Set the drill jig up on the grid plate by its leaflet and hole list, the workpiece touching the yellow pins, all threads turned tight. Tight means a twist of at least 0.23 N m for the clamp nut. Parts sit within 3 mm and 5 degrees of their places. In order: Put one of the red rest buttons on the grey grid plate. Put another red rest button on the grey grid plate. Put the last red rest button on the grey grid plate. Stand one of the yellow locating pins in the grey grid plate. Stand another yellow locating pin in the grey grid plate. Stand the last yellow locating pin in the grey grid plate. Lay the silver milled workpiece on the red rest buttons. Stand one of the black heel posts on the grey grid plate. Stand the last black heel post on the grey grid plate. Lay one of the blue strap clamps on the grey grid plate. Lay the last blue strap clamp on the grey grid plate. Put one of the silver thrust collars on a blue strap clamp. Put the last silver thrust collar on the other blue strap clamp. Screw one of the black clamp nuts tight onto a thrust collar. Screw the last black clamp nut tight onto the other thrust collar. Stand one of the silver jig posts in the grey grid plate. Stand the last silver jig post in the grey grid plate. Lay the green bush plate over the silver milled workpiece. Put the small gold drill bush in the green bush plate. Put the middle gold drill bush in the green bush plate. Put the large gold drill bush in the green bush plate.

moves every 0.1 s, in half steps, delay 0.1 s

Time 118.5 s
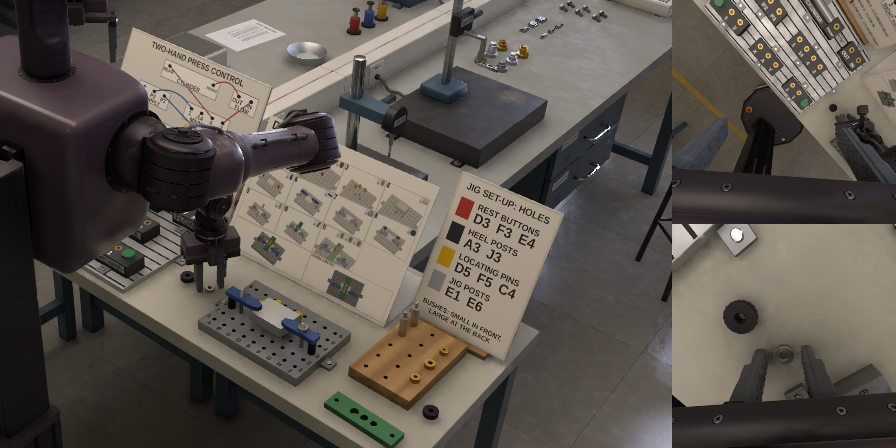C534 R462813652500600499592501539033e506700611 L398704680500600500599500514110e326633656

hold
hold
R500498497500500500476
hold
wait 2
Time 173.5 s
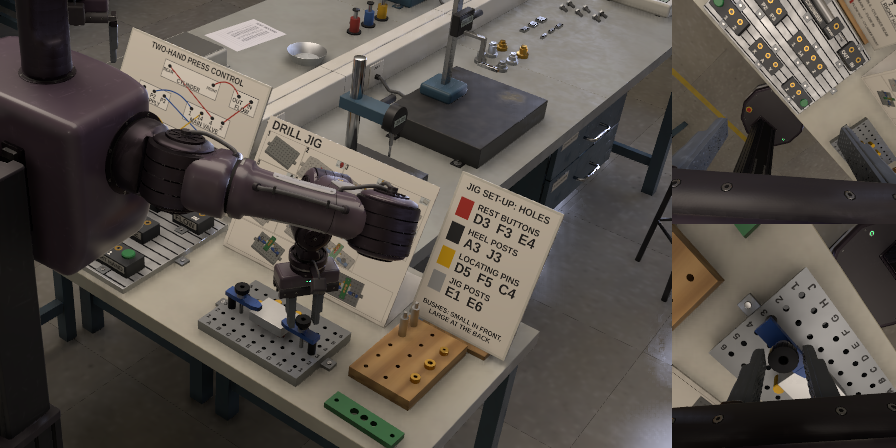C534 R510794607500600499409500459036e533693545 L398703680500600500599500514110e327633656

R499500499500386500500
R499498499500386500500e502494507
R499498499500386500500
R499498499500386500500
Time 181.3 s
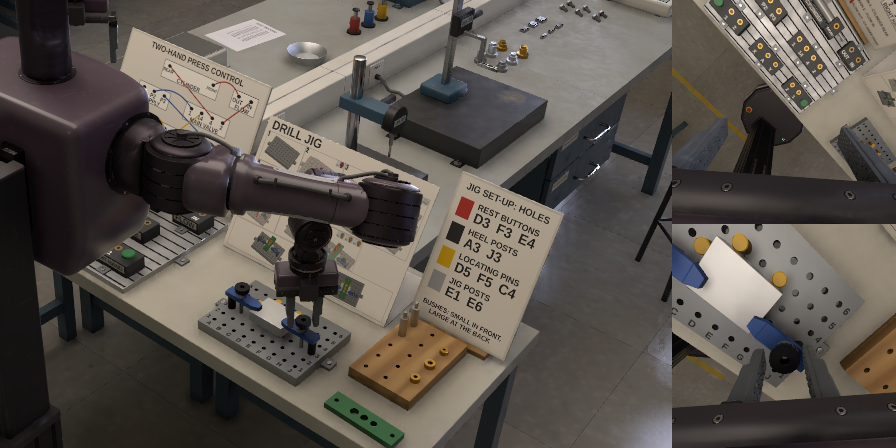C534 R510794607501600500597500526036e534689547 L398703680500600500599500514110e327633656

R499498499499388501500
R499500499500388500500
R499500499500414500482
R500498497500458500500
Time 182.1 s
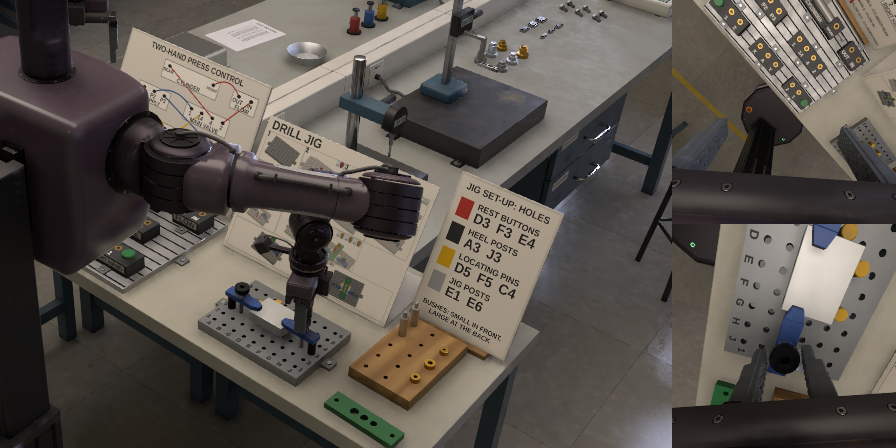C534 R510794607500600500525500597029e534687548 L398703680500600500599500514110e326633656

hold
hold
R499498499500526500500
R499498499500572500500e502498504
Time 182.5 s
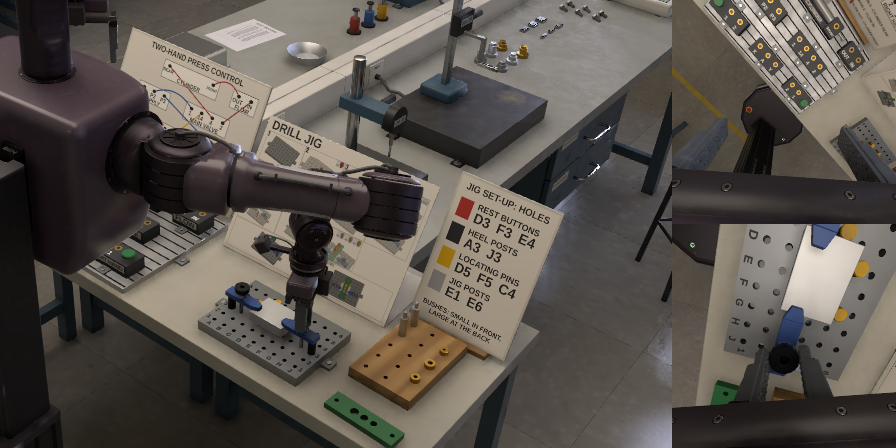C534 R510794607500600499533501594028e534687548 L398703680500600500599500514110e326633656

R499498499500604500500
R499498499501612499500
R499500499501612499500
R499500499500612500500
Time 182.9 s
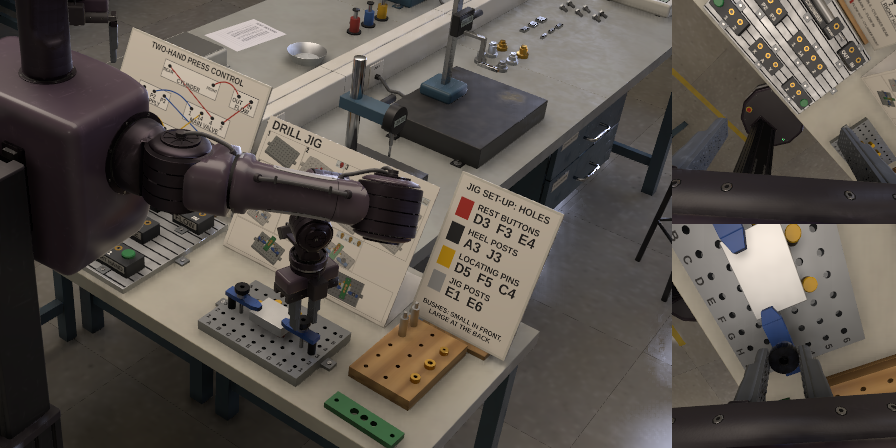C534 R510794607500600499587500549028e534688548 L398703680500600500599500514110e326633656

R499500499501612499500
R499500499501614499500e500504500
R499500499500614500500
R499500499500612500500
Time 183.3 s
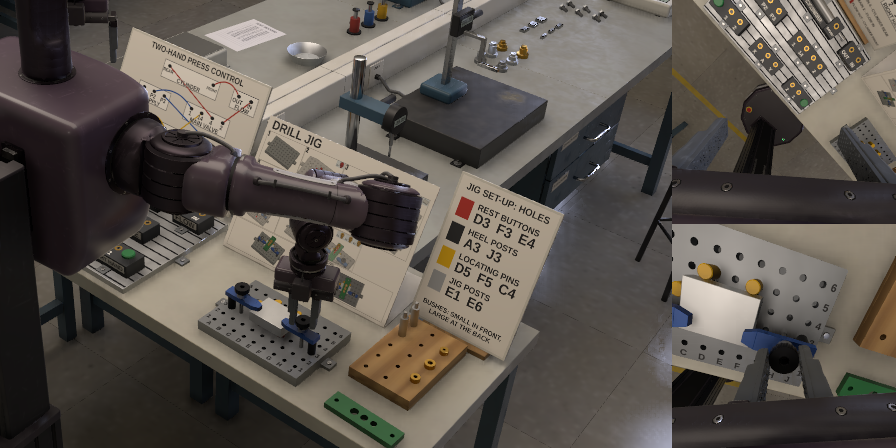C534 R510794607500600499589500455028e534690547 L398703680500600500599500514110e327633656

R499500499501612499500
R499500499501612499500e499504504
R499500499500612500500
R499500499500614500500
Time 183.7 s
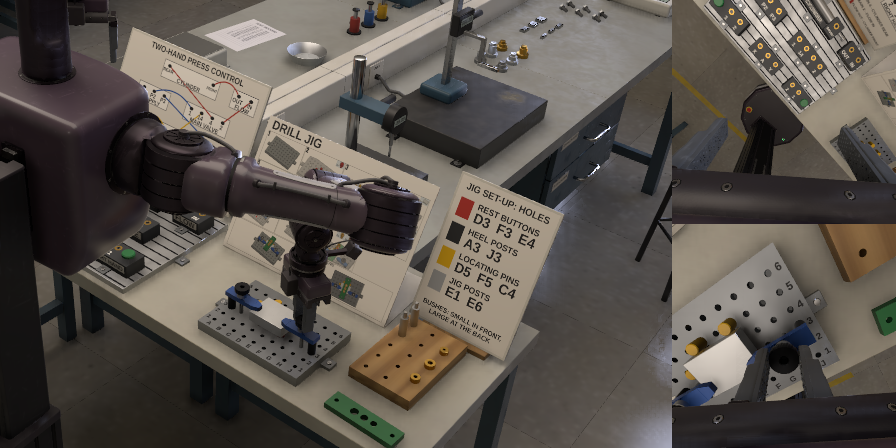C534 R510794607500600500534500406028e534691546 L398703680500600500599500514110e327633656

R499500499500614500500
R499500499500614500500
R499500499500614500500e501500501
R499500499500612500500
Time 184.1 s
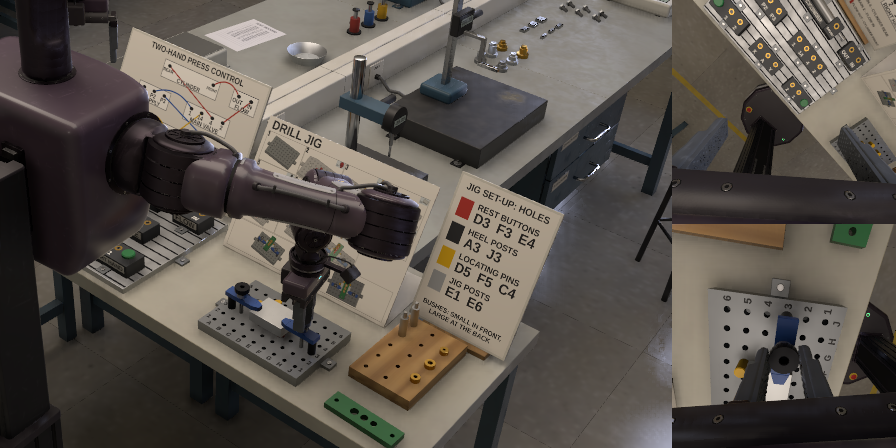C534 R510794607500600500450500414028e533693545 L398703680500600500599500514110e327633656

R499500499500612500500
R499500499500612500500
R499500499500614500500
R499500499501614499500
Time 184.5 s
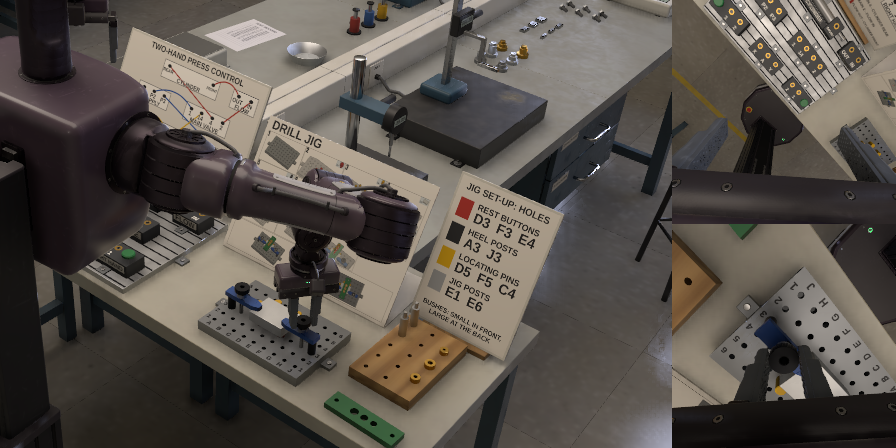C534 R510794607500600499402500483028e533694545 L398703680500600500599500514110e326633656

R499500499501612499500e500502503
R499500499500612500500
R499500499500586500500
R499500499500540500500
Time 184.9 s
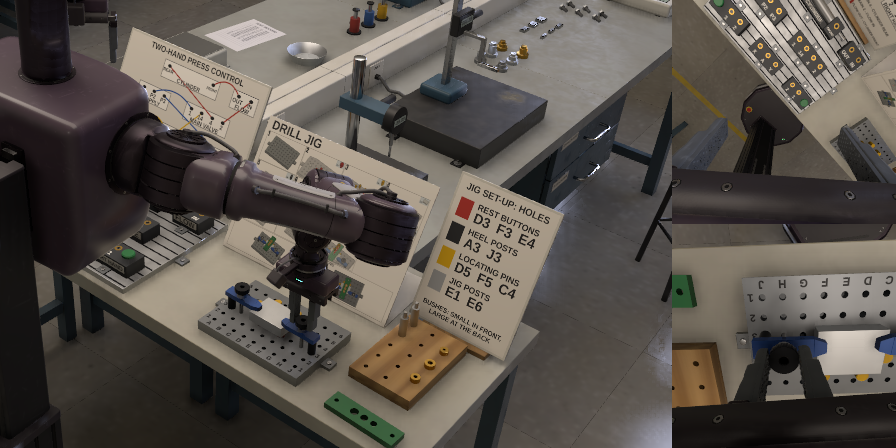C534 R510794607500600500425500566028e533695544 L398703680500600500599500514110e327633656

hold
hold
R499500499500500500510
R499500499500500500508
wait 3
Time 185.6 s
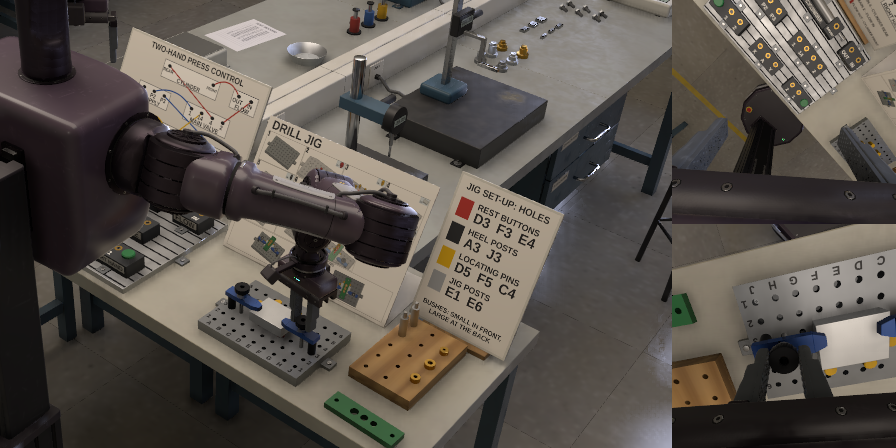C534 R510794607500600499428500570028e533695544 L398703680500600500599500514110e327633656

hold
R497498497500492500500
R497498497500452500500
R499498499500410500500
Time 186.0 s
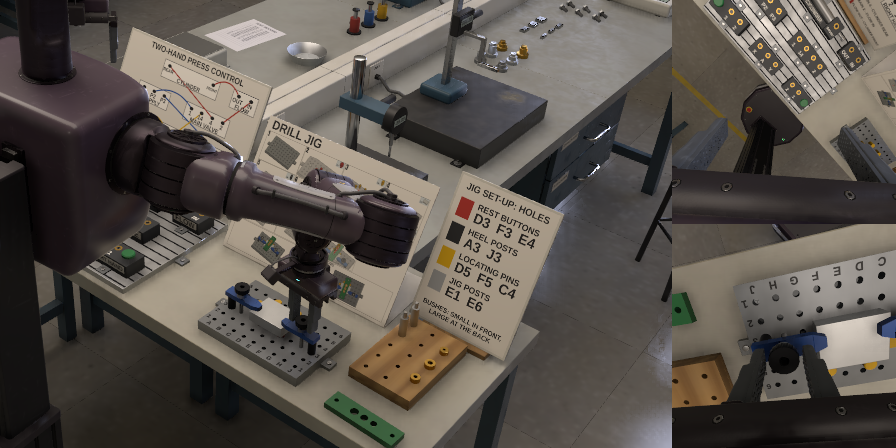C534 R510795607500600499423500564036e533695544 L398703680500600500599500514110e327633656

R499498499500392500500
R499498499500386500500e503488508
R499498499500386500500
R499498501500388500500
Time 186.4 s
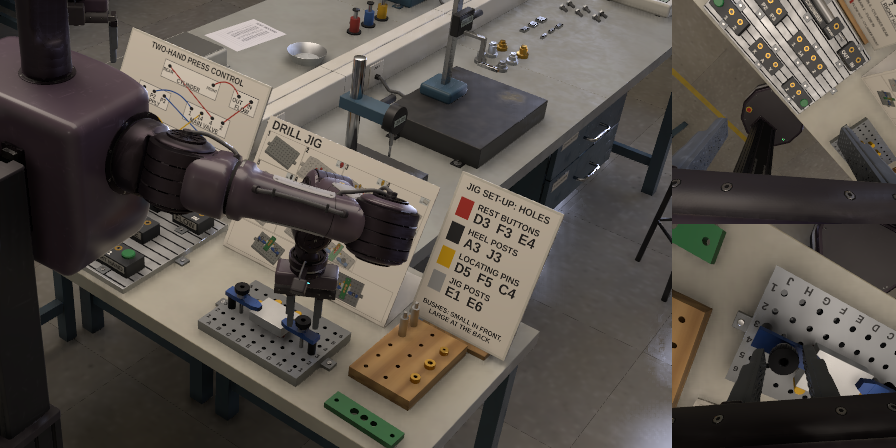C534 R510795607500600499400500497036e533694544 L398703680500600500599500514110e327633656

R499500499500388500500
R499498499500388500500
R499498499500388500500
R499498499500386500500e503490508
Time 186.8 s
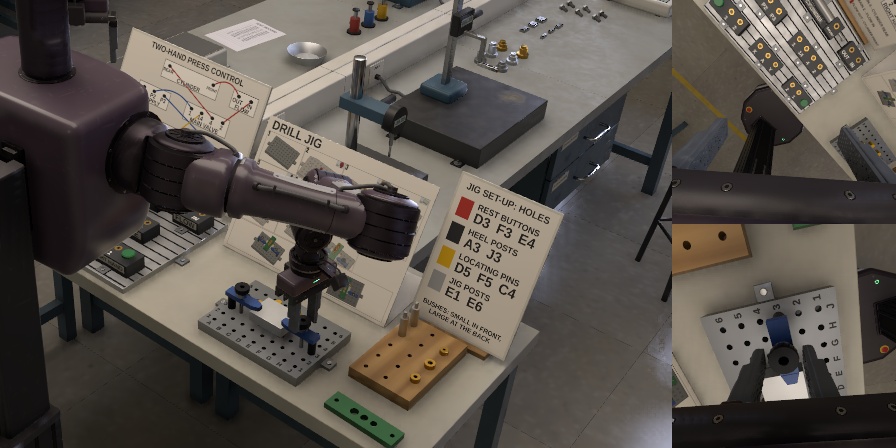C534 R510795607500600499438499422036e533693545 L398703680500600500599500514110e326633656

R500500497501386499500
R499498499501388499500
R497498497500388500500
R499498499500388500500
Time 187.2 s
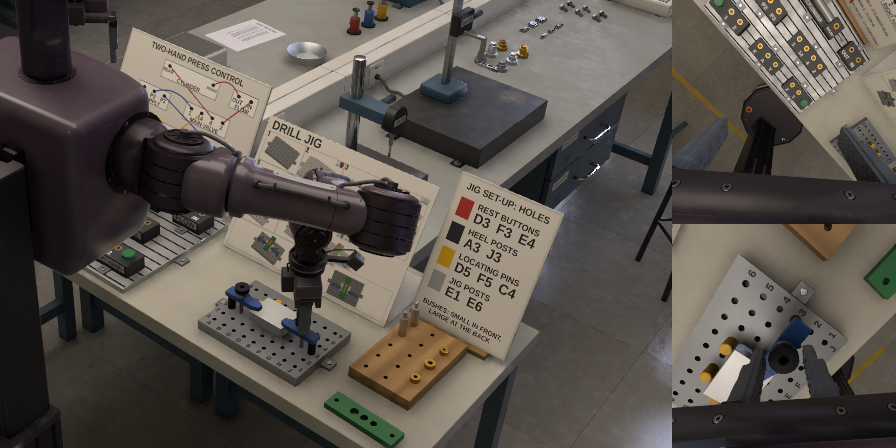C534 R510794607500600500530500405036e534691546 L398703680500600500599500514110e326633656

R500500500500388500500e502492510
R499500499500386500500
R499498499500386500500
R499498499500388500500
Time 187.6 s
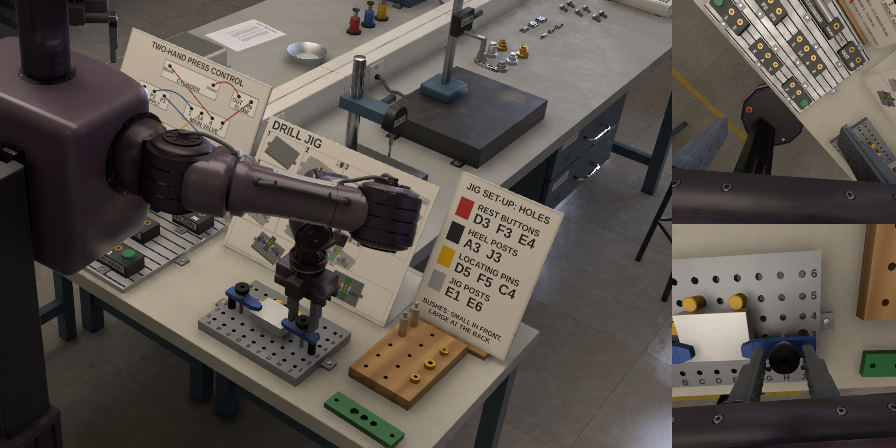C534 R510795607500600500588500452036e534690547 L398703680500600500599500514110e327633656

R499498499500388500500e500492511
R499500499500388500500
R499498499500386500500
R499498499500386500500e502488510
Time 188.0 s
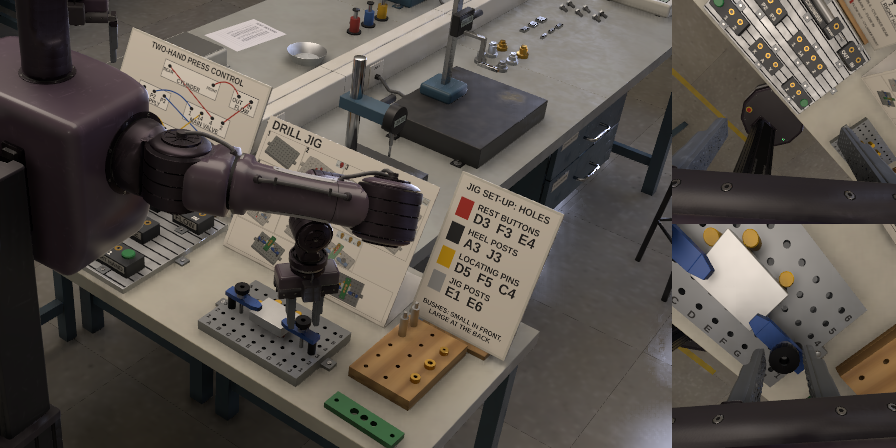C534 R510795607500600500589500546036e534688547 L398703680500600500599500514110e326633656

R499498499500388500500
R499500499500396500482
R499500499500436500500
R499498499500478500500
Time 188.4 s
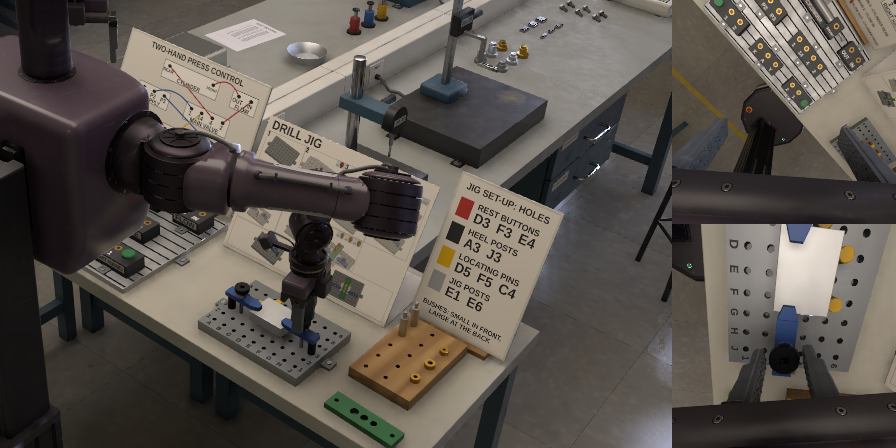C534 R510795607500600500529500596036e534687549 L398703680500600500599500514110e326633656

hold
hold
hold
R499498499500508500500
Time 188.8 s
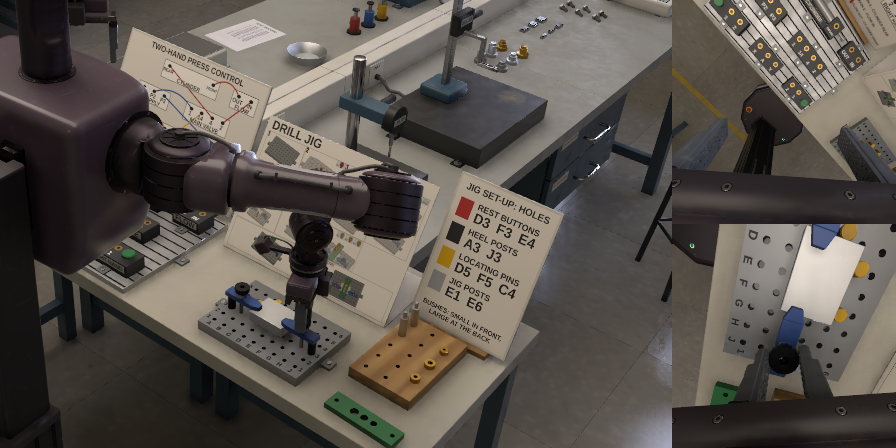C534 R510795607500600500526500597028e534687549 L398703680500600500599500514110e326633656

R499498499500548500500
R499498499500592500500
R499498499500610500500
R499498499500612500500e499506504
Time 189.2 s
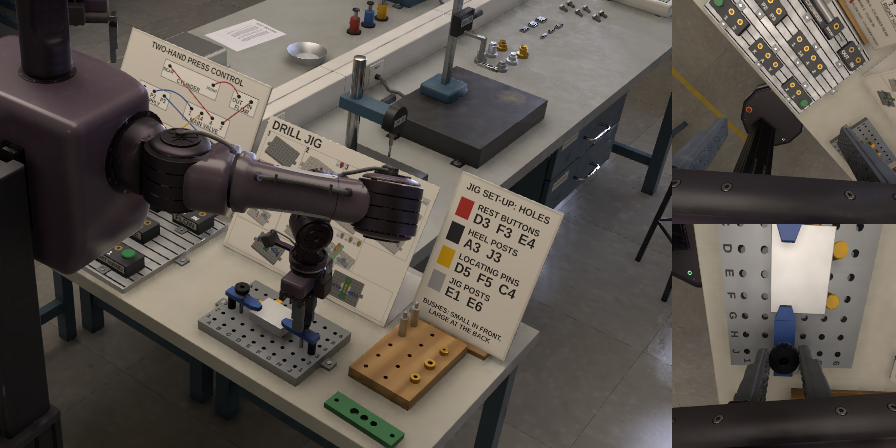C534 R510795607500600500567500574028e534688548 L398703680500600500599500514110e326633656

R499498499500612500500
R499498499500612500500
R499498499500614500500
R497498497500614500500e499506501
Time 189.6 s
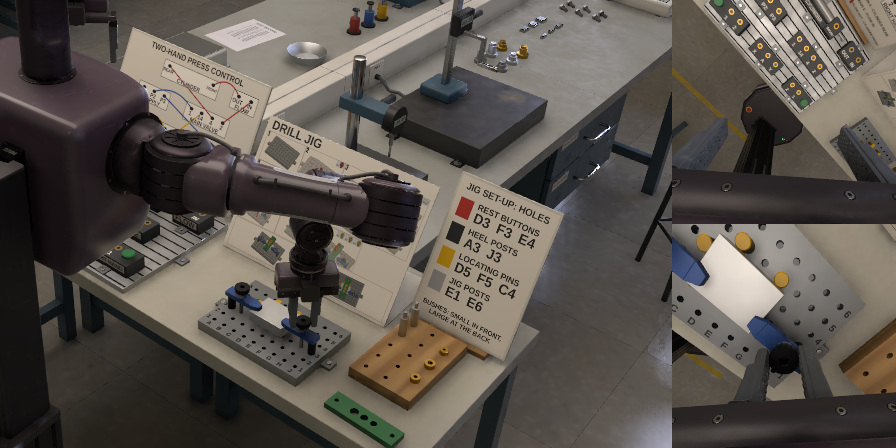C534 R510795607500600500600500508028e534689547 L398703680500600500599500514110e326633656

R497498497500612500500
R497498497500612500500
R497498497500612500500
R497498497500614500500e499502507
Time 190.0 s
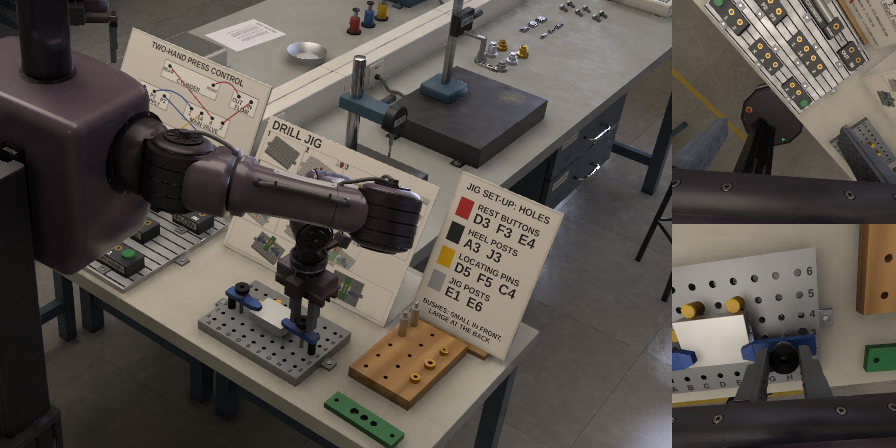C534 R510795607500600500570500429028e534691546 L398703680500600500599500514110e326633656

R497498497500614500500
R497498497500612500500
R497498497500612500500
R499498499500612500500
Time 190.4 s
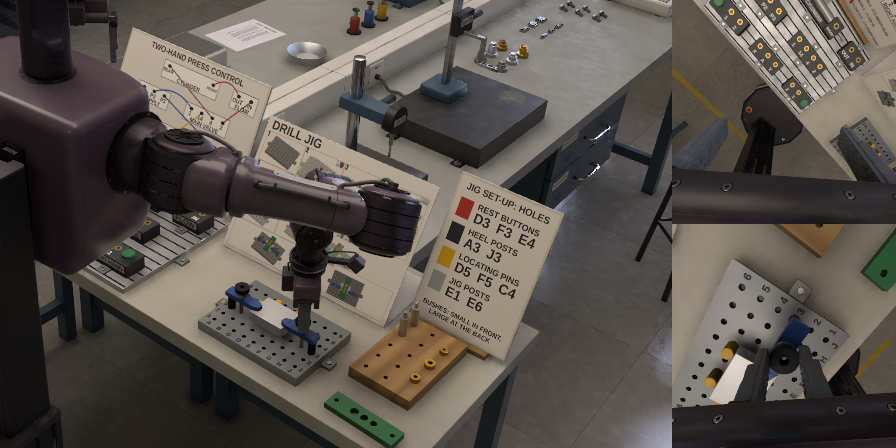C534 R510795607500600500491500400028e534692545 L398703680500600500599500514110e326633656

R499498499500612500500
R499498499500614500500e499504507
R499498499500614500500
R499498499500612500500
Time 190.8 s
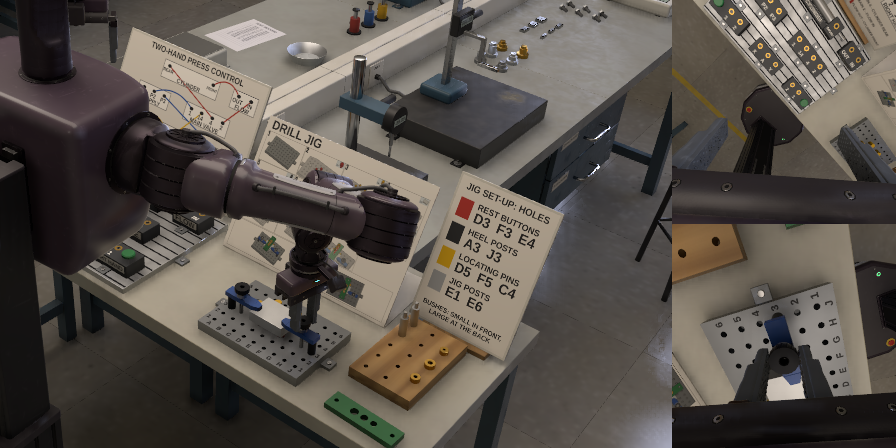C534 R510795607500600500418500443028e533693545 L398703680500600500599500514110e326633656

R499498499500612500500
R499498499500614500500e499504507
R499498499500614500500
R499498499500604500500
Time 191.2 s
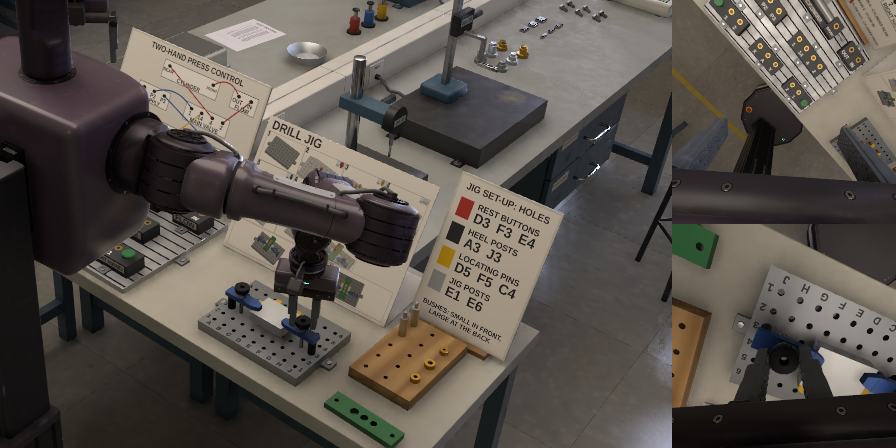C534 R510795607500600500407500537028e533695544 L398703680500600500599500514110e326633656

R499498499500564500500
R499498499500522500500
hold
hold
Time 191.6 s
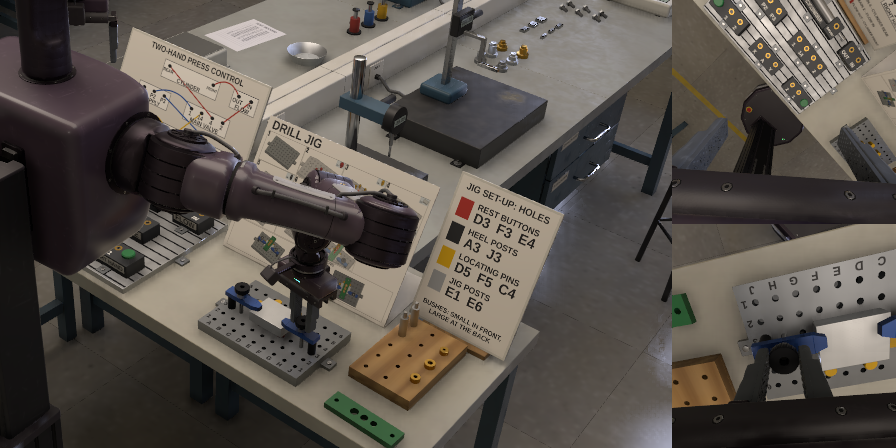C534 R510795607500600500428500570028e533695544 L398703680500600500599500514110e326633656

R499498499500500500510
R499498499500500500508
hold
hold
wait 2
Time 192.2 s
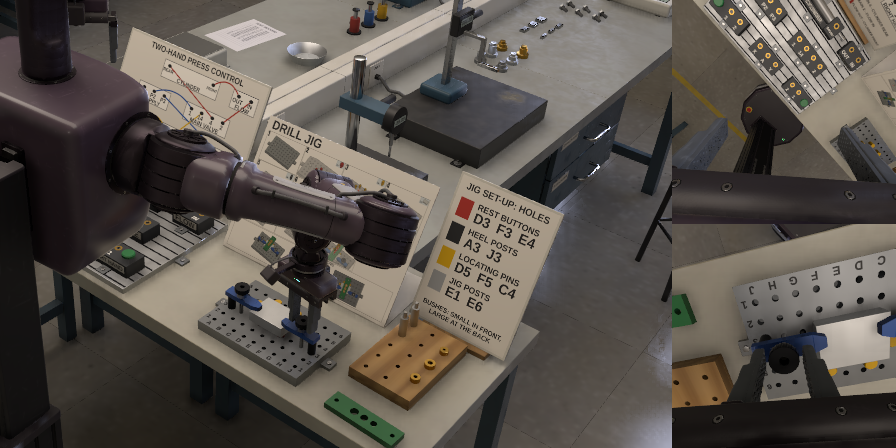C534 R510795607500600500428500570036e533695544 L398703680500600500599500514110e327633656

R499500499500492500500
R499500499500454500500
R499498499500414500500
R499498499500396500500e502492510
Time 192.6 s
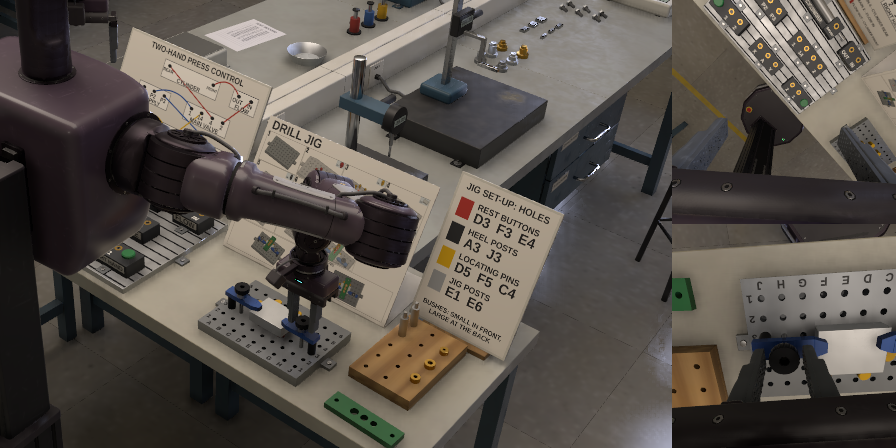C534 R510795607500600500409500541036e533695544 L398703680500600500599500514110e327633656

R497500497500392500500
R497498500500392500500
R499498499500392500500
R499498499500392500500
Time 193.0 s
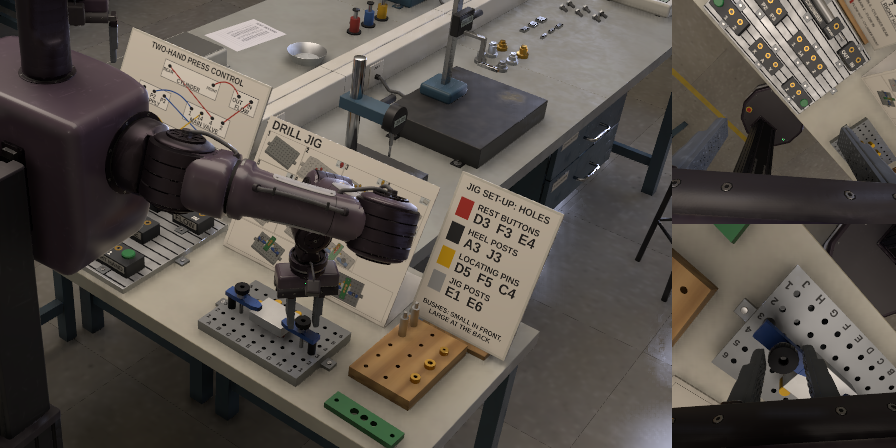C534 R510795607500600500405500470036e533694545 L398703680500600500599500514110e326633656

R500498497500392500500e502490510
R499500499500392500500
R499500499501394499500
R497498497501394499500
